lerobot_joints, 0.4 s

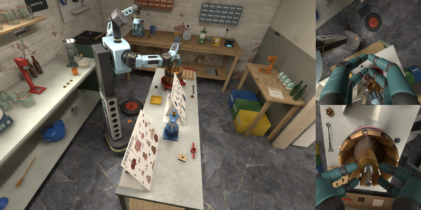R joints 86 22 -79 65 -97 97 72, 582 -134 249, 0 0 -100, -86 50 0, 40, tips 19 -28 112, 19 28 113, -19 28 112, -19 -28 112. L joints 139 60 -98 107 -55 115 73, 363 262 492, 0 0 -100, 94 34 0, 0, tips 19 5 130, 19 -8 131, -19 -7 130, -19 6 131. Torso joints 812. Base. Camera -385 -1316 1022, 42 62 -66, 85 -52 6
{"right_j1.pos": 86.3, "right_j2.pos": 22.1, "right_j3.pos": -79.5, "right_j4.pos": 64.6, "right_j5.pos": -97.4, "right_j6.pos": 96.7, "right_j7.pos": 71.8, "right_grip.pos": 36, "right_thumb_x.pos": 18.5, "right_thumb_y.pos": -27.9, "right_thumb_z.pos": 112.1, "right_index_x.pos": 18.6, "right_index_y.pos": 28.2, "right_index_z.pos": 112.6, "right_middle_x.pos": -18.6, "right_middle_y.pos": 27.5, "right_middle_z.pos": 112.2, "right_ring_x.pos": -18.6, "right_ring_y.pos": -28.1, "right_ring_z.pos": 112.3, "left_j1.pos": 139.1, "left_j2.pos": 60.3, "left_j3.pos": -98.1, "left_j4.pos": 106.6, "left_j5.pos": -55.0, "left_j6.pos": 115.2, "left_j7.pos": 72.7, "left_grip.pos": 0, "left_thumb_x.pos": 18.6, "left_thumb_y.pos": 5.3, "left_thumb_z.pos": 130.4, "left_index_x.pos": 18.6, "left_index_y.pos": -7.9, "left_index_z.pos": 130.6, "left_middle_x.pos": -18.6, "left_middle_y.pos": -6.7, "left_middle_z.pos": 130.2, "left_ring_x.pos": -18.6, "left_ring_y.pos": 6.4, "left_ring_z.pos": 130.5, "t1.pos": 812.1, "forward.pos": 0.0, "left.pos": 0.0, "turn_left.pos": 0.0}

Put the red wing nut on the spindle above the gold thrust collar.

{"right_j1.pos": 89.6, "right_j2.pos": 21.2, "right_j3.pos": -78.3, "right_j4.pos": 63.0, "right_j5.pos": -95.9, "right_j6.pos": 100.2, "right_j7.pos": 71.3, "right_grip.pos": 36, "right_thumb_x.pos": 18.5, "right_thumb_y.pos": -28.1, "right_thumb_z.pos": 112.2, "right_index_x.pos": 18.6, "right_index_y.pos": 28.5, "right_index_z.pos": 112.7, "right_middle_x.pos": -18.6, "right_middle_y.pos": 27.8, "right_middle_z.pos": 112.3, "right_ring_x.pos": -18.6, "right_ring_y.pos": -28.3, "right_ring_z.pos": 112.8, "left_j1.pos": 139.1, "left_j2.pos": 60.3, "left_j3.pos": -98.1, "left_j4.pos": 106.6, "left_j5.pos": -55.0, "left_j6.pos": 115.2, "left_j7.pos": 72.7, "left_grip.pos": 0, "left_thumb_x.pos": 18.6, "left_thumb_y.pos": 3.4, "left_thumb_z.pos": 129.6, "left_index_x.pos": 18.6, "left_index_y.pos": -4.8, "left_index_z.pos": 129.5, "left_middle_x.pos": -18.6, "left_middle_y.pos": -2.6, "left_middle_z.pos": 128.9, "left_ring_x.pos": -18.6, "left_ring_y.pos": 2.8, "left_ring_z.pos": 129.5, "t1.pos": 812.0, "forward.pos": 0.1, "left.pos": 0.1, "turn_left.pos": 0.0}
